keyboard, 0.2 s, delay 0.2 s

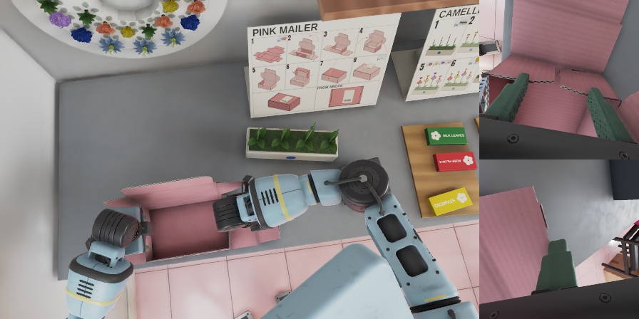R 109 949 109, 63 77 10, 76 -64 12, 0. L -261 928 53, 1 100 1, -16 -1 99, 70. Base. Camera 1015, 0 96 27, 100 0 0

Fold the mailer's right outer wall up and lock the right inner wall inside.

R> d12 f16 w1 k2 j11
